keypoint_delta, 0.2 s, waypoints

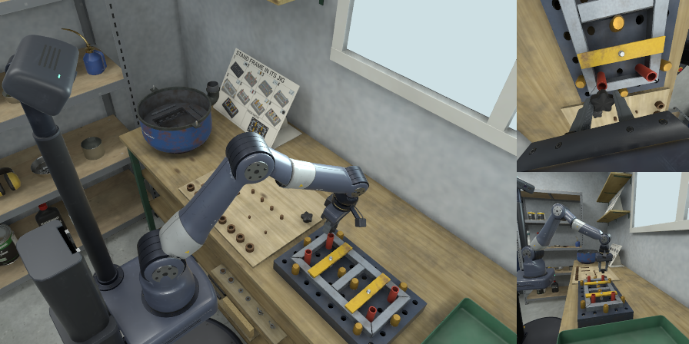R 233 1025 846, -13 98 12, -70 -1 -71, 38. Base. Camera 1169, 0 68 73, 100 -1 0

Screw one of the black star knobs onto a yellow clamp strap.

R527501452484499494507500500 B500500500
